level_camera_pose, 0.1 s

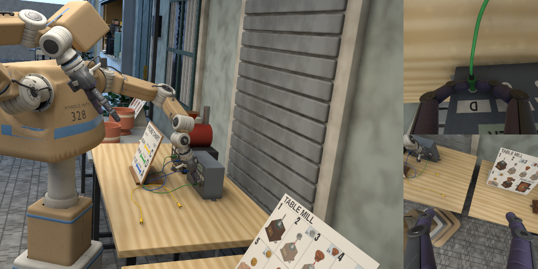R -248 242 1158, 54 81 25, 51 -7 -86, 126, tips 0 -74 146, 0 74 147. L 47 655 1742, 42 90 13, -30 0 95, 7, tips 0 15 130, 0 -9 131. Base. Camera 710, 2 23 97, 100 -9 0
R438561539554581525551493414126t500500500i500500500 L512664685542590513470500595007t500500500i500500500 B500500500

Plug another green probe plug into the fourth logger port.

L512664685542590513470500595000t500495497i500507496
